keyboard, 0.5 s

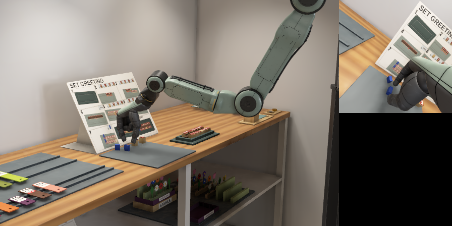R -152 510 1982, 0 100 0, -81 0 58, 14, tips 20 32 149, 20 79 150, 8 52 90, -13 49 80. Base. Camera 1419, 0 20 98, 100 -1 0

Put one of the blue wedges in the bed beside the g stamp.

> a5 f20 w3 x1 thumb 0 1 0 index 0 -1 0
